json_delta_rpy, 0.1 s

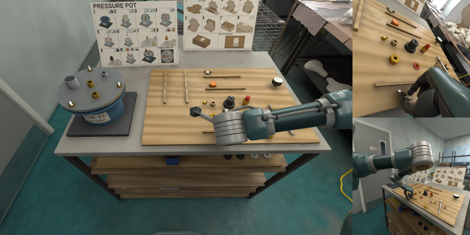R 434 -175 32, -1 0 -100, 81 -59 0, 6, tips 15 31 125, 15 62 126, 6 44 75, -10 40 66, -22 39 60. Base. Head 0 52. Camera 129 -4 540, 62 0 -79, 0 -100 0

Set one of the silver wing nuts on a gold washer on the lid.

{"arm": {"grip": 0.06, "thumb": {"thumb_x": 0.2, "thumb_y": 2.7, "thumb_z": -0.1}, "index": {"index_x": 0.1, "index_y": -1.8, "index_z": 0.0}}}
